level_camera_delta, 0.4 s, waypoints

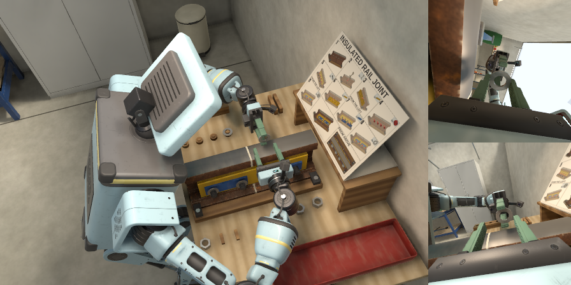R 52 1054 752, -23 -1 97, 97 0 23, 60. L 48 1056 806, 24 0 -97, 1 -100 0, 40. Base. Camera 1316, -9 79 60, 99 12 0

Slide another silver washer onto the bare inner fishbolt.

R500505547500500500500 L500500501500500500490 B500500500
